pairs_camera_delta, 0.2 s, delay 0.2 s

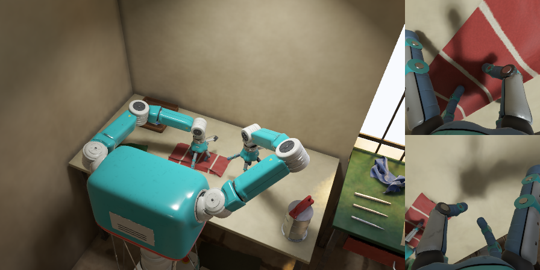R 209 145 1732, 1 71 71, -42 64 -64, 27, tips 0 -20 123, 96 0 109, 0 21 123, -96 0 109. L -15 115 1928, 1 71 70, 91 29 -29, 48, tips 0 31 123, 96 0 109, 0 -31 123, -93 0 111. Base. Camera 1460, 0 -71 -71

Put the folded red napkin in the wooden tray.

R: position x=+0 y=+0 z=+0 grip=-1 thumb thumb_x=+0 thumb_y=-1 thumb_z=+0 index index_x=+0 index_y=+0 index_z=+0 middle middle_x=+0 middle_y=+0 middle_z=+0 ring ring_x=+0 ring_y=+0 ring_z=+0 | L: position x=+0 y=+3 z=+3 grip=-9 thumb thumb_x=+0 thumb_y=-5 thumb_z=+0 index index_x=+0 index_y=+0 index_z=+0 middle middle_x=+0 middle_y=+4 middle_z=+1 ring ring_x=-3 ring_y=+0 ring_z=-3 | base forward=+0 left=+0 turn_left=+0.0
